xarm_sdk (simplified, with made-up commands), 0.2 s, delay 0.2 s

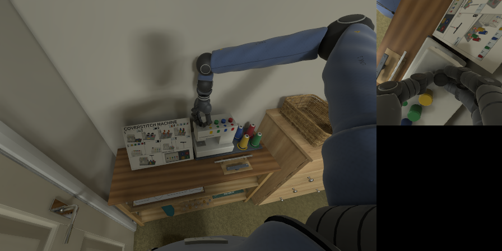R 719 -234 273, 0 0 -100, 88 48 0, 16, tips 0 -20 176, 15 18 178, -15 19 178. Base. Camera 137 -24 877, 68 -15 -71, -22 -98 0
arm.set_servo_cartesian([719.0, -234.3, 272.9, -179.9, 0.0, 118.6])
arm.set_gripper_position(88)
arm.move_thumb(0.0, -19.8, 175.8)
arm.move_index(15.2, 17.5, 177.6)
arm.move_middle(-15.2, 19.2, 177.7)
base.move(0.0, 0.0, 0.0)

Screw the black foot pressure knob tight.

arm.set_servo_cartesian([718.6, -232.6, 273.5, -179.8, -0.1, 83.4])
arm.set_gripper_position(4)
arm.move_thumb(0.0, -11.3, 172.5)
arm.move_index(15.2, 12.2, 175.4)
arm.move_middle(-15.2, 11.6, 175.2)
